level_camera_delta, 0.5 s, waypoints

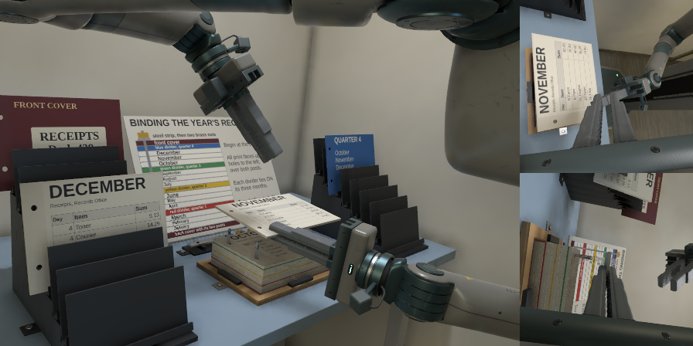R 57 267 749, -83 -9 54, 6 -100 -7, 4. L 31 131 781, 62 78 -10, 58 -54 -61, 14. Base. Camera 383, 2 21 98, 100 -10 0

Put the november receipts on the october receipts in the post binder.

R499512501493500492496 L529512479507504511500 B500500500
